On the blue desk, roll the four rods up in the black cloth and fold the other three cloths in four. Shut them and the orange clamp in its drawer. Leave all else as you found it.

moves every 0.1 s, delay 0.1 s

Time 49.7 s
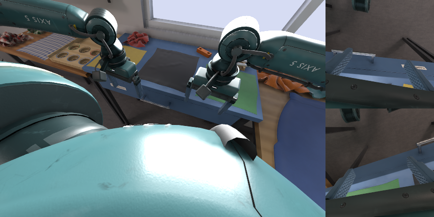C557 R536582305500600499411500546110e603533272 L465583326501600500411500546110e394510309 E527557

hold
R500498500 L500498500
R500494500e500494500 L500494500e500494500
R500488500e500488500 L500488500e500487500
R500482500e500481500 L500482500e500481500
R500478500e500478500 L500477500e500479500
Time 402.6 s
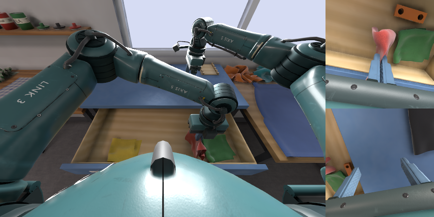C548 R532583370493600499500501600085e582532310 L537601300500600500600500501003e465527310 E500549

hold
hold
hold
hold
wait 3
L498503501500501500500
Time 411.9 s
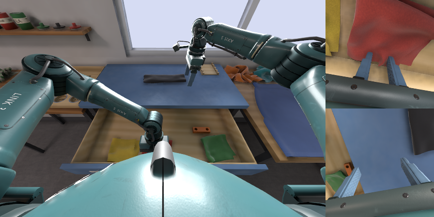C548 R532582370493600499500501600085e582532310 L493630290500597476600500500032e429539312 E500549

L500502499
L501501500500500500505
L502502500
L504502500500500500507
L504502499
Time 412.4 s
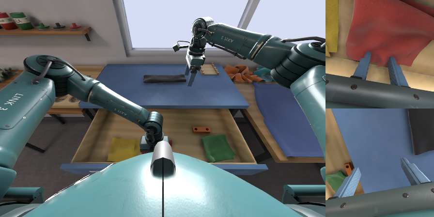C548 R532582370493600499500501600085e582532310 L493631289500597476600500500037e429540312 E500549

L504501499500500500507
L504502499
L504502500500500500507
L504501500
L504501500500500500506
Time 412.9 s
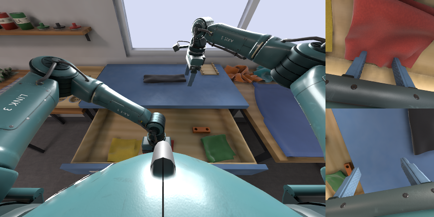C548 R532582370493600499500501600085e582532310 L495631289500597476600500500057e431541313 E500549

L504501500
L503501500
hold
hold
hold
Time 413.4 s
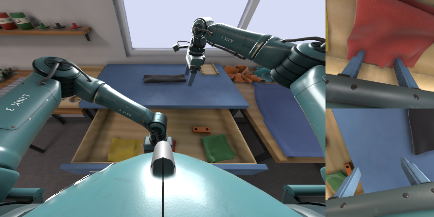C548 R532582370493600499500501600085e582532310 L497631289500597476600500500063e432541313 E500549

hold
L500491503
L499481506500500500508
L498475511503501500500
L497475516505501500511
L497475518506502500500
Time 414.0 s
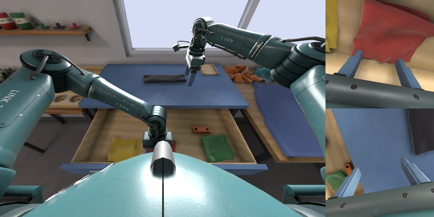C548 R532582370493600499500501600085e582532310 L497624292500598478600500500075e430537313 E500549

L496476518506502500507
L496475519506502500500
L496477518506502500500
L498485511504501500500
L499495504
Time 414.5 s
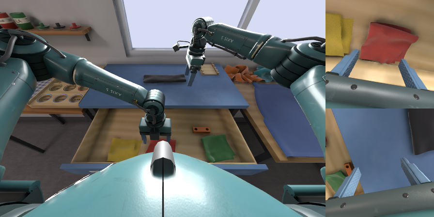C548 R532582370493600499500501600085e582532310 L494611302500599489600500496085e426527311 E500549

hold
hold
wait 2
L498505495498499500484
L496511490495499500467
L494514487494499501500
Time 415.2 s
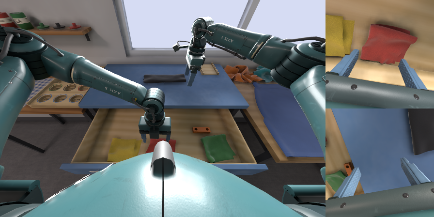C548 R532582370493600499500501600085e582532310 L494611301500599488600500497084e426526311 E500549

L494513488494499501462
L494513488494499500500
L494513488494498500464
L494514487494498500500
L495514488495499500500
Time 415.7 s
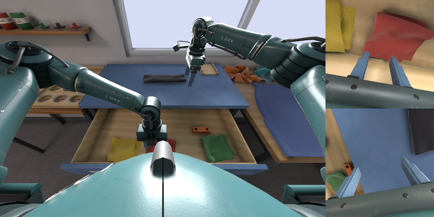C548 R532582370493600499500501600085e582532310 L491619295500597478600500499039e424532311 E500549

L498516489497500500500
L501518490
L502519491e508510502
L503518492e509509502
L505512495e509506502
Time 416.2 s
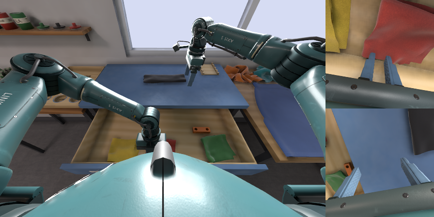C548 R532582370493600499500501600085e582532310 L490627289500596473600500500021e425539311 E500549

L508506498
L509502500
L509501500
L511500500
L512500500
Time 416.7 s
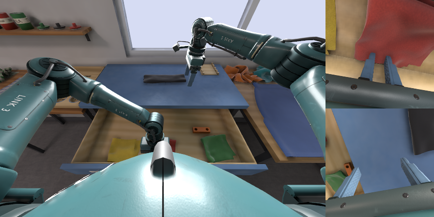C548 R532583370493600499500501600085e582532310 L494631288500596473600500500021e430541312 E500549

L513500500
L513500500
L513500500
L513500500
L513500500
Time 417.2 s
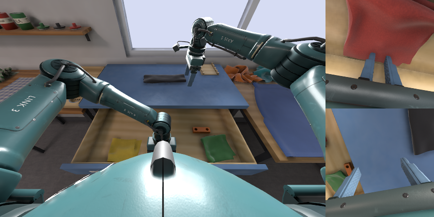C548 R532583370493600499500501600085e582532310 L501631288500596473600500500021e435543313 E500549

L513500500
L513500500
L513500500
L513500500
L513499500
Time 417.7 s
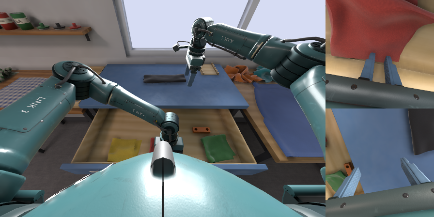C548 R532583370493600499500501600085e582532310 L508631288500596473600500500021e442544313 E500549

L511495501
L508491503
L507488503
L505488504500500500516
L498485508502500500500
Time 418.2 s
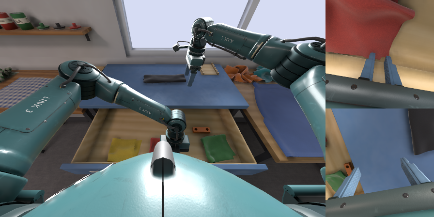C548 R532583370493600499500501600085e582532310 L513628289500596473600500500021e445543314 E500549

L490482513505501500531
L485481515506501500500
L484481515506501500529
L484481515506501500500
L485480515506501500527
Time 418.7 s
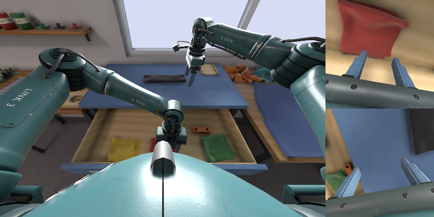C548 R532583370493600499500501600085e582532310 L508619295500598480600500499058e440535314 E500549

L485481515506501500500
L485482514505501500500
L490488509503501500500
L497496503
hold
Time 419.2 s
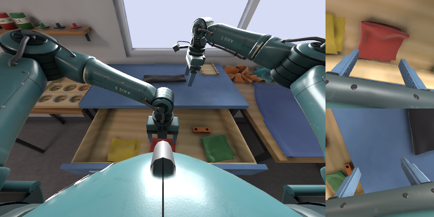C548 R532583370493600499500501600085e582532310 L501610302500599490600500497085e432527312 E500549

hold
L493493507501506499500
L487486514502513498500
L483482517502516497500
L483482517502516497500
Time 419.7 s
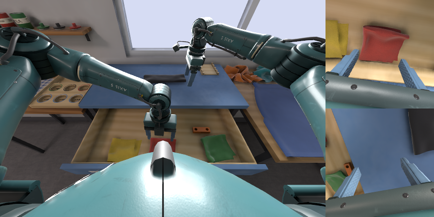C548 R532583370493600499500501600085e582532310 L498607304500600491599499488085e428525311 E500549

L483482517502516497500
L484482517502516498500e479488491
L484482517502516498500e481490491
L484482517502515498500
L483483517502515497500
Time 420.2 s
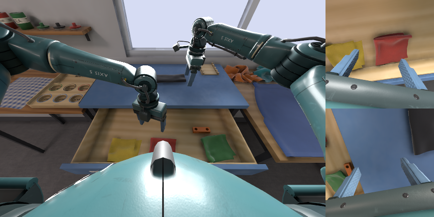C548 R532582370493600499500501600085e582532310 L489597313503600495591495460085e416520307 E500549

L483484517502516498500
L486487520502517498500
L489490523502518499500
L489493524502518499500
L489494524502518499500
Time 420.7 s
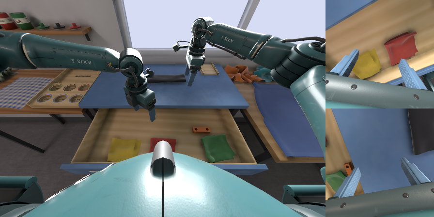C548 R532582370493600499500501600085e582532310 L482590323506600497576494435085e408520303 E500549

L489494524502518499500
L490493524502518499500
L490493524502518499500
L490493524502518499500
L489493524502518499500
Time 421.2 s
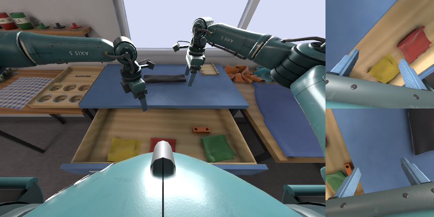C548 R532582370493600499500501600085e582532310 L476586336507600499551495414085e406522302 E500549

L489493524502518499500
L489493524502518499500
L490494526502518499503
L495495534502515500500
L500497544502513500500
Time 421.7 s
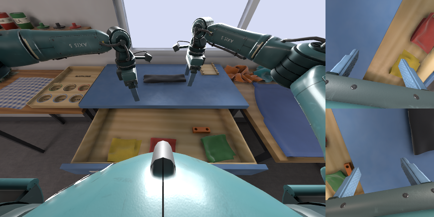C548 R532582370493600499500501600085e582532310 L470583348509600499520498402088e406523302 E500549

L503497549501512500500
L503498546501511500500
L502499529501507500500
L501499511501503500503
hold
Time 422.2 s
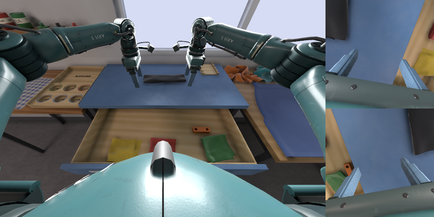C548 R532582370493600499500501600085e581532310 L470581369509600499500499400088e420526309 E500549

L500500500
hold
hold
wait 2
B503500500
B505500500
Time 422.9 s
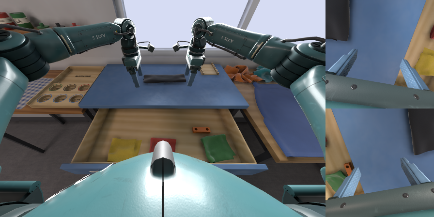C548 R532582370493600499500501600085e582532310 L470581370509600500500500400091e421526309 E500549

B508500500
B509500500
B510500500
B508500500
B507500500
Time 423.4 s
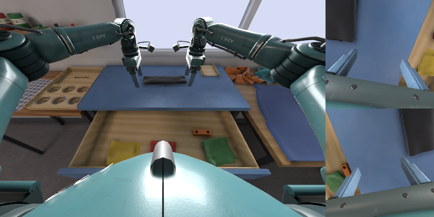C548 R532582370493600499500501600085e582532310 L470581370509600500500500400091e421526309 E500549

hold
hold
hold
B501500500
hold
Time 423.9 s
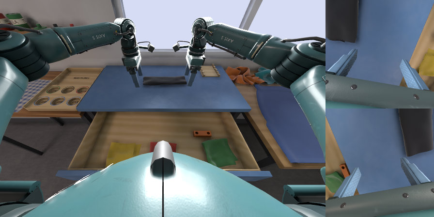C548 R532582370493600499500501600085e582532310 L470581370509600500500500400091e421526310 E500549

B502500500
hold
B502500500
B503500500
B503500500
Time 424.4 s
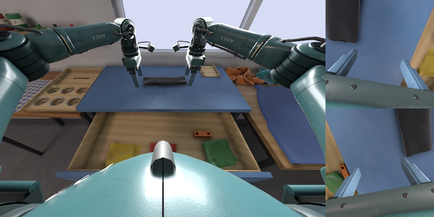C548 R532582370493600499500500600085e582532310 L470581370509600500500500400091e421526309 E500549

B503500500
B504500500
B504500500
B504500500
B504500500
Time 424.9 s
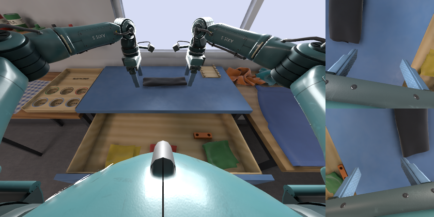C549 R532582370493600499500501600085e582532310 L470581370509600500500500400091e421526309 E500549

B505500500
B505500500
B505500500
B505500500
B505500500
